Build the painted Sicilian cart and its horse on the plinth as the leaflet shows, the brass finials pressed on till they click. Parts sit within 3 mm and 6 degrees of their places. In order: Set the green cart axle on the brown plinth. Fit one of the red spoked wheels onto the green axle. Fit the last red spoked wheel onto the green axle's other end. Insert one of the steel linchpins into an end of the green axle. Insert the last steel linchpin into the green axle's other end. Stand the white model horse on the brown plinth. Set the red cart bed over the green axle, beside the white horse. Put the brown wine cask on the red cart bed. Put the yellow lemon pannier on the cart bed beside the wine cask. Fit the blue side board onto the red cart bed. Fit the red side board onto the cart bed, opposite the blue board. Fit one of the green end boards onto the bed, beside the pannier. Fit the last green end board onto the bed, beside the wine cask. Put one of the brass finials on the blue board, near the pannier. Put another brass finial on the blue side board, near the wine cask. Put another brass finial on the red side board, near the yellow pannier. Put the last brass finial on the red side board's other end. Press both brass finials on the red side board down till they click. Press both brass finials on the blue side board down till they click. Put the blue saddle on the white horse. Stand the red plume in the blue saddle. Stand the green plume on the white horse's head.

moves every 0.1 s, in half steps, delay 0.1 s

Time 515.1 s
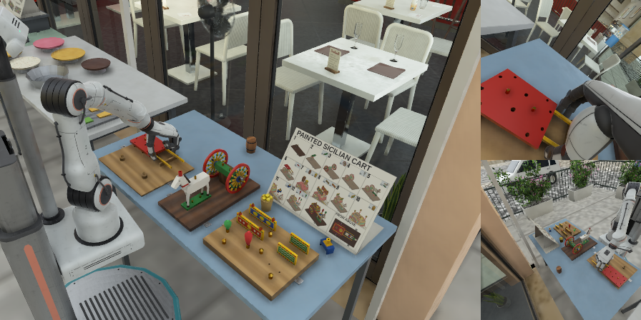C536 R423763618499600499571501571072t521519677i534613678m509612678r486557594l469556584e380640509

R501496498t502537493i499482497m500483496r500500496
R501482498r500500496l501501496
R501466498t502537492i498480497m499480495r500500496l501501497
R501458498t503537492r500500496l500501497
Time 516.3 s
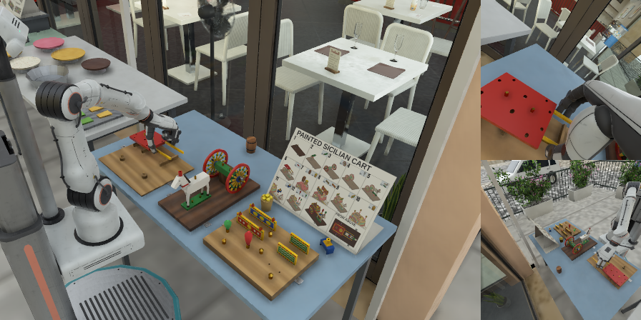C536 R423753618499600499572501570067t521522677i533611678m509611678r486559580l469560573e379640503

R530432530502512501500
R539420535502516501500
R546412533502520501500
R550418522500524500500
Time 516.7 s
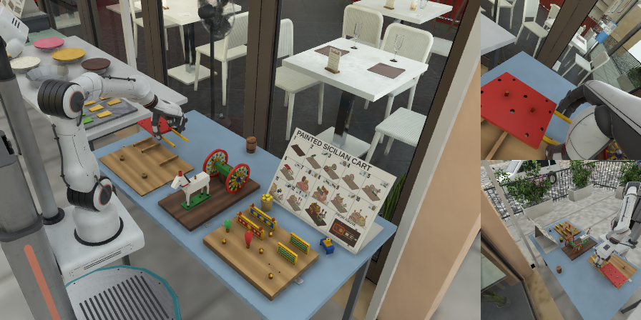C536 R431739625499600501578501562067t521522677i533611678m509611678r486560580l469560572e380640506

R557428501500530500500
R560442481503534499500
R560460462503536499500
R556474448503536499500
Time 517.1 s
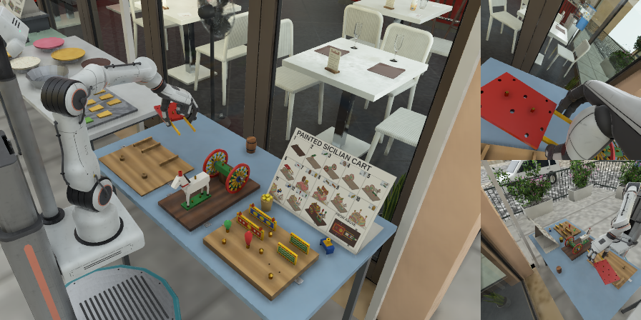C536 R443725625499600502591501542067t521522677i533611678m509611678r486560580l469560572e380640509

R555486439503534499500
R555492434501536498500
R555492434500536500500
R552492436500534500500
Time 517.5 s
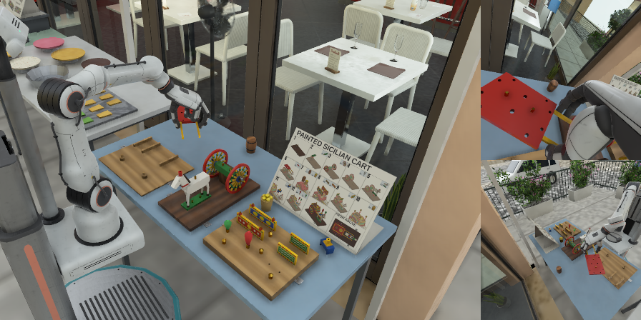C536 R455722612499600504599500516067t521522677i533611678m509611678r486560580l469560572e379640507

R555492434501536498500
R555492434501536498500
R553492434501536498500
R554494432500536500500
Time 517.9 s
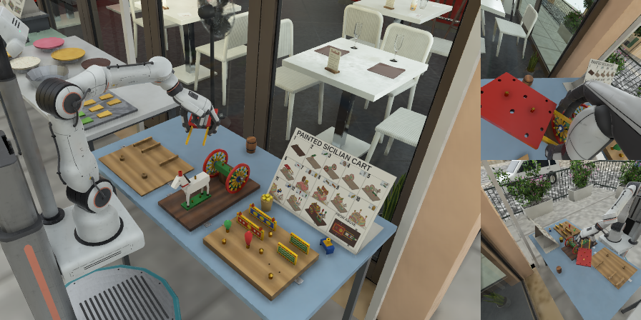C536 R467720598500600505599501490067t521522677i533611678m509611678r486560580l469560572e378640506

R555494434498536499500
R555492434499536497500
R555492434501536498500
R552496431501536498500
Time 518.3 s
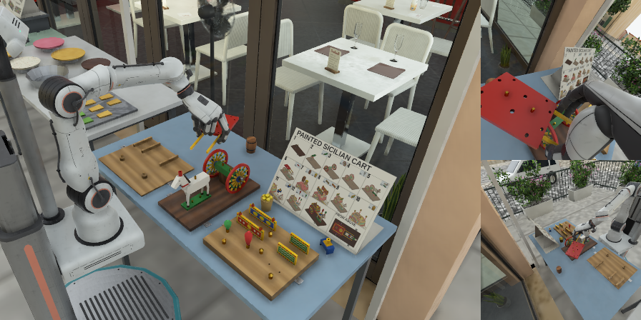C536 R478718585501600506593501463067t521522677i533611678m509611678r486560580l469560572e379640509

R545504431500536500500
R532514426500536500500
R507534426499532497500
R483554426499526497500
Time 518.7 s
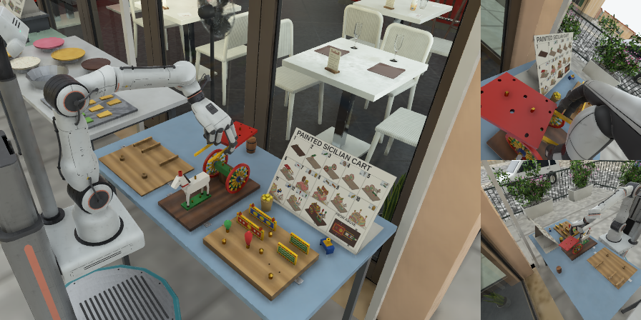C536 R487720570502600507580503440067t521522677i533611678m509611678r486560580l469560572e381640511

R461568436499518497500
R449570446498512499500
R451560459498508499500
R462546470500506500500
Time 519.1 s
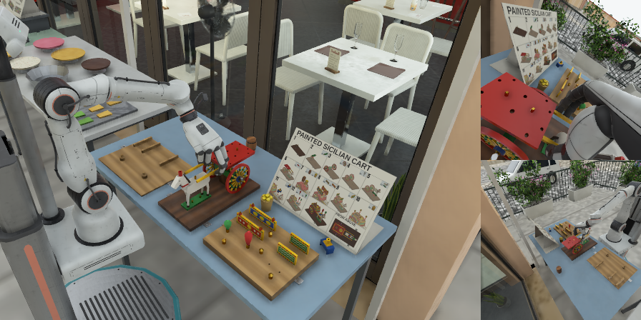C536 R479734557503600506572502431067t521522677i533611678m509611678r486560580l469560572e376640506

R479524482
R494506494
hold
hold
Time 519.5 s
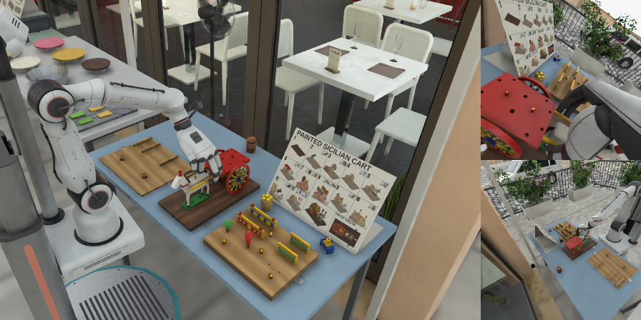C536 R475739554504600507571502429067t521522677i533611678m509611678r486560580l469560572e373641504

R501502498
R501504498
R500506500
R500508500501502498500
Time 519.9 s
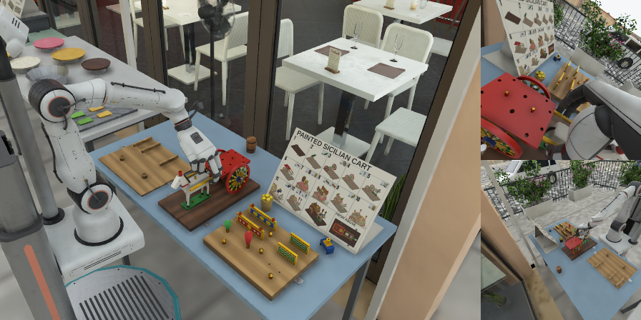C536 R475740554503600506571502429067t521522677i533611678m509611678r486560580l469560572e373641504

R500510500
R501510498
R501512498
R500514500t502538492i499481497m500483497r500502499
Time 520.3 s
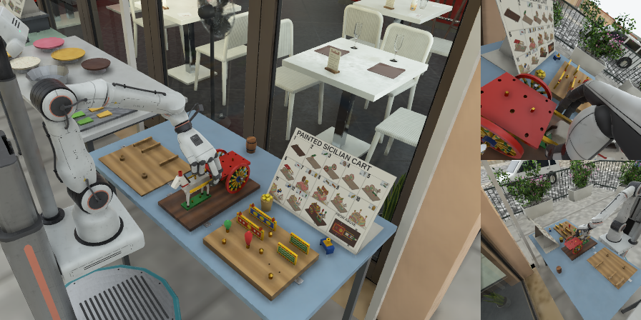C536 R475742554504600506570502429067t521522677i533611678m509611678r486560580l469560572e374641505

R498510499
hold
hold
hold
hold
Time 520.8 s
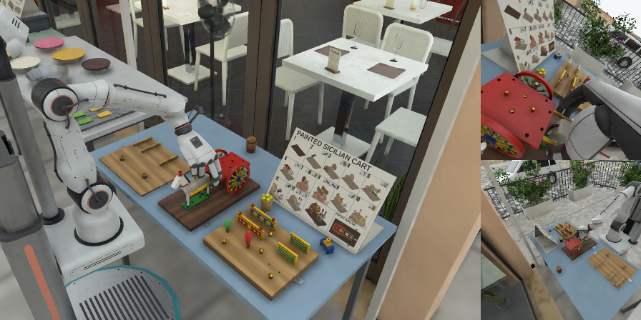C536 R475744554504600506570502429067t521522677i534611678m509611678r486561579l469560572e375640505

hold
hold
R498498499
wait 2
Rt502529495i499486498m499487498
R500498500500498500500t501510499i500495499m500495499
Rt500499500i500501500m500501500
Rt500499500i500501500m500501500
R499500497t499499500i500502500m500502500
R499500497t500499500i500502500m500502500
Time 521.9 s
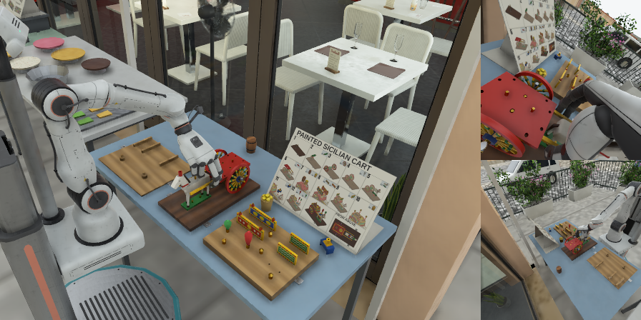C536 R475744554504600506570501429071t521520677i534613678m509613678r486561579l469560572e375640505

Rt500494500i500505500m500505500r500499502l500499502
Rt500493500i500506500m500507500l500500504
Rt500495500i500504500m500504500r500497508l500498505
Rr500498505l501497508
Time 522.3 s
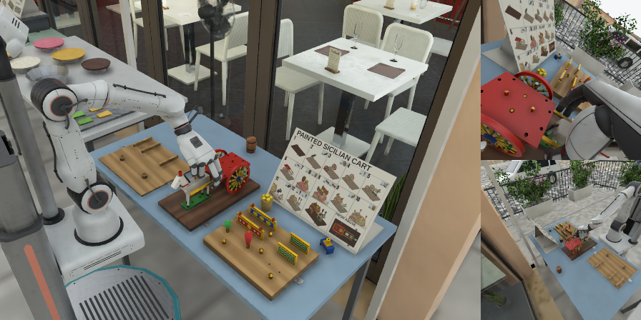C536 R475744554504600506570502429082t521515677i534618678m509618678r486560581l469559574e375641505

R500496500r500498509
R500482500t500501500r500499507l500500504
R501462503t500502500i499497500m500497500r500499506l501499504
R508444513t500508500i499495500m500495500
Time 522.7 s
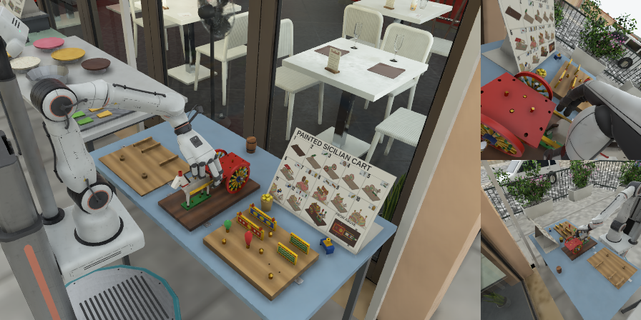C536 R475743554504600506570502429085t521513677i534619678m509620678r486557591l469556582e374641505

R519436532498496499500t500509500m500495500
R533444558497492501500t500504500i500495500m500495500
R544456581497490501500t500503500i500495500m500495500
R549470591499488502500t500502499i500498499m500498499l500500499
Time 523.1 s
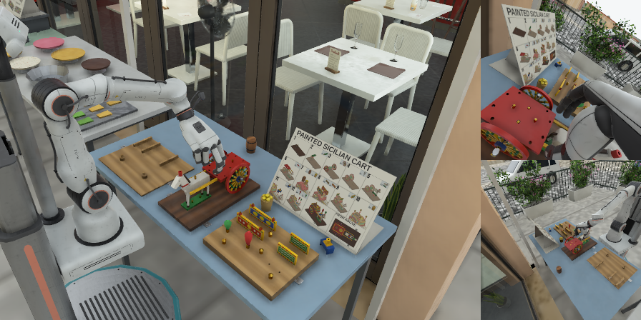C536 R479730561504600505572501431071t521521677i533614678m509614678r486557594l470555585e377640507

R549478591499488502500t501512498i500495499m499494498r500501497l500501497
R550486594499488502500t500501500i500499500m500498500r499500500l501500500
R551494596500486500500t500507500i500495500m500495500r500500498l501500499
R553498597500486500500t500495501i500501501m500502501r500500502l500500502
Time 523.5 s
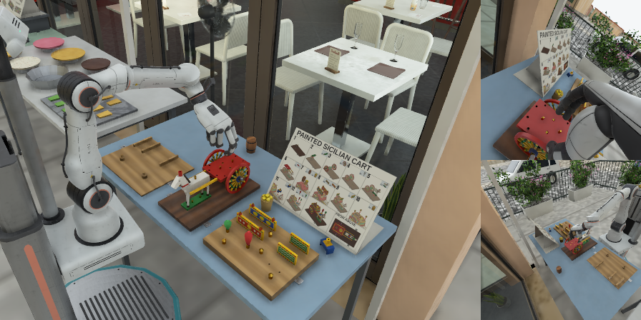C536 R489725581502600503578501437059t522528676i533609677m509608677r486557592l470556583e390641520

R551500592500486500500t500496500l500500501
R550500594500486500500
R550502594503486499500
R552508594503488499500
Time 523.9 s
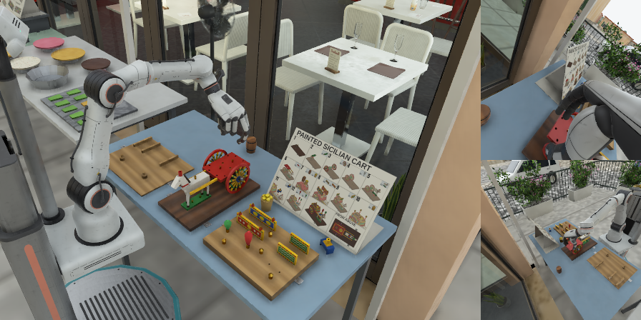C536 R500725601500600501584501445064t521524676i533609678m509610678r486557594l470555585e403646536

R551518592501488498500
R546534586501488498500
R544548581503488499500
R540562573503490499500
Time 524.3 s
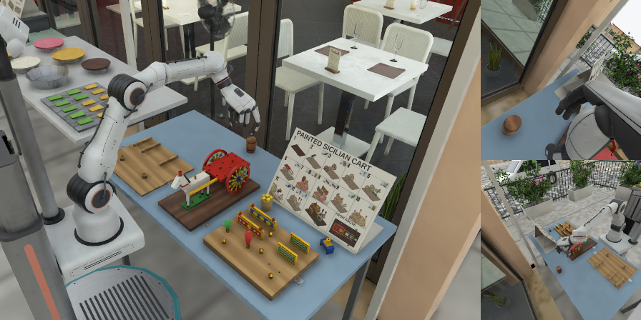C536 R511729622499600500588501453065t521523676i533610678m509610678r486557594l470555585e414657552

R538568568503492499500
R531564557503494499500
R523550542503494499500
R512526521
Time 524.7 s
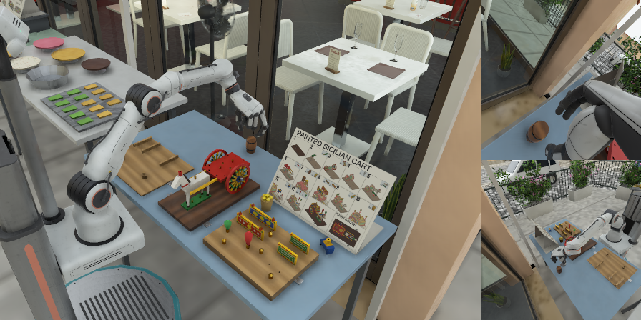C536 R519743636499600499591501458065t521523676i533610678m509610678r486557594l470555585e423671564

R504508506
hold
hold
R501520498
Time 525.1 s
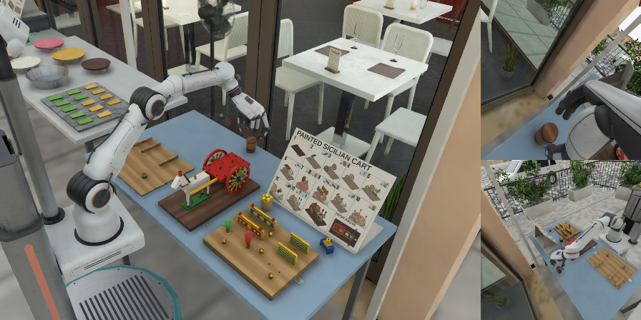C536 R520746640499600500591501460065t521523676i533610678m509610678r486557594l470555585e425674566

R501542498
R501550498
R501540498501500498500
R501532498
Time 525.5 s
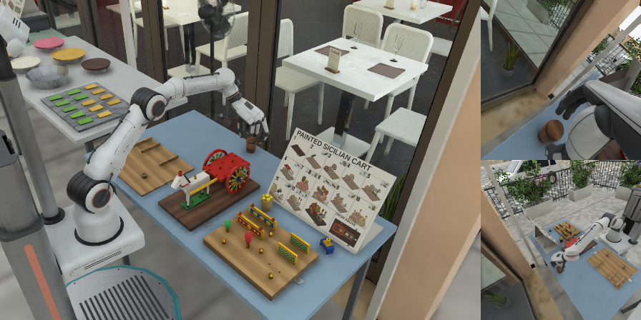C536 R520754640499600500591501460065t521523676i533610678m509610678r486557594l470555585e425676567

R499530497
R499518497
hold
hold
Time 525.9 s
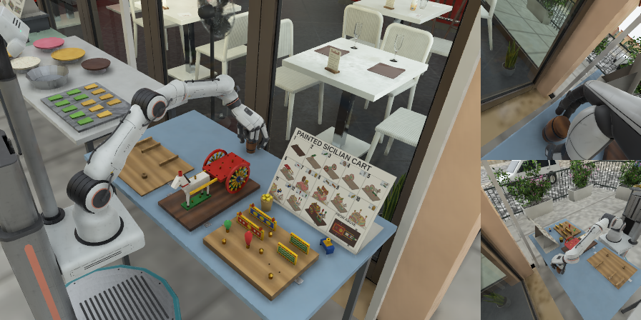C536 R520761640500600500592500460065t521523676i533610678m509610678r486557594l470555585e425676567

R499498497t500503500i500496499m500497500
Rt500506500i500494499m500495500
Ri500495500m500495500
Rt500504500i500496500m500495500
Rt500503500i500496500m500495500
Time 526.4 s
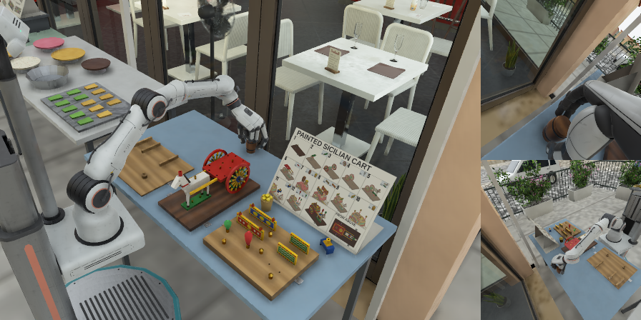C536 R520761640500600500592500460055t521528676i533604678m509605678r486557594l470555585e425676567

Rt500503500i500495500m500495500
Rt500504500m500495500
Rt500504500i500496500m500495500
Rt500504500i500496500m500495500
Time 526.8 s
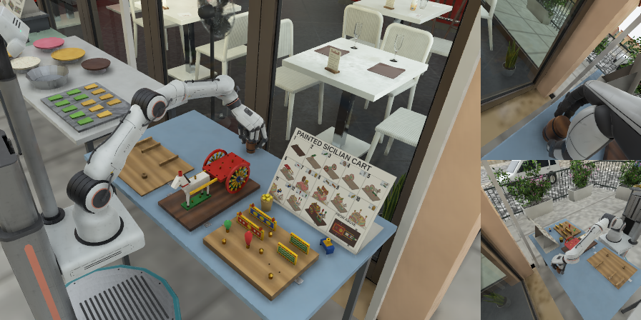C536 R520760640500600501592500460046t522532676i533599678m509599678r486557594l470555585e425676567

Rt500499500i500496500m501500500
Rt500501500i501500500m500499500
Rt500511498i500497499m500495498r500500498l501500498
Rt501521496i499493498m499491497r500500496l501500496
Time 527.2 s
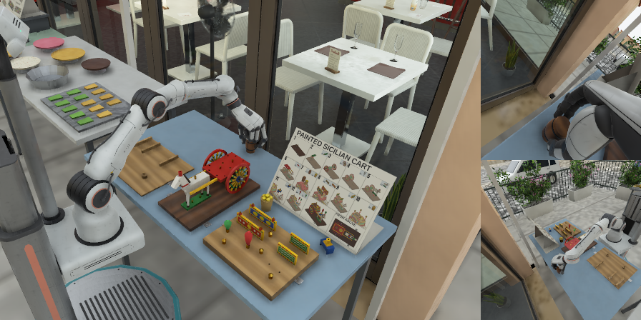C536 R520760640500600501592500460043t522532677i534596678m509597678r486557594l470555585e425676567

Rt502526493i498489497m499488495r500500496
R501494498t502524494r500500496l501501496
R501480498t502524494i498487497m500487496r500500496l501501496
R499464497r500500496
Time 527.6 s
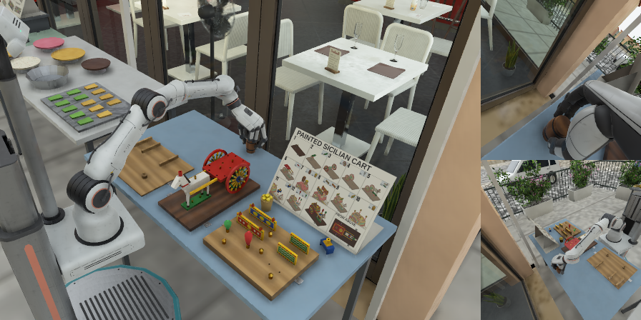C536 R520760640500600500592500460039t522536676i533596678m508596677r486557589l470556580e425676567

R499456497r500501496l500501497
R499460497i499488497r500501496l500501497
R501476498
Rr499501496l500501497
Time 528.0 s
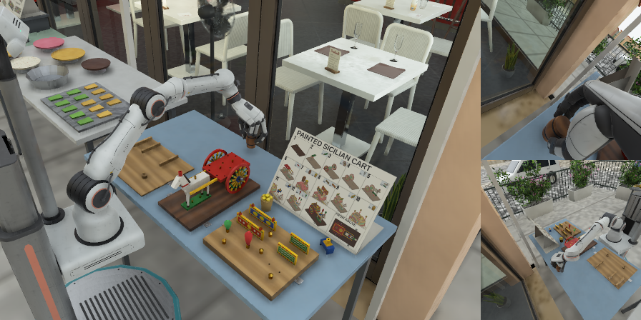C536 R520753640500600501592500460039t522535676i533596678m509596678r486558584l470557576e425675567

hold
R499498497
R499492497r500502499l500501499
R499472497
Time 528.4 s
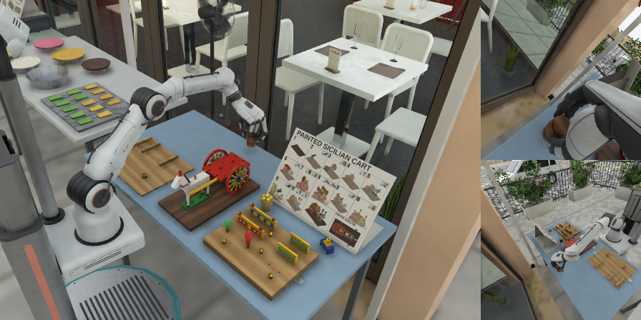C536 R521752640500600500592500460039t522535676i534596678m509596678r486558581l469558573e425675567

R499446497500498500500
R499422496r499502499
R498410489500498500500
R488414466500496500500
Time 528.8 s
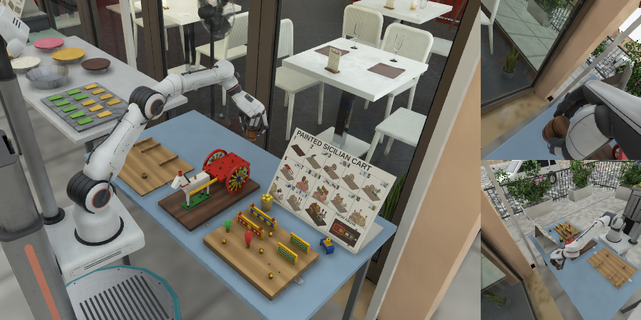C536 R520742640500600500592500460039t522535676i534596678m509596678r486560580l469559572e424674566

R480428442500494500500
R475454421
R470476409500496500500
R467490406499494502500
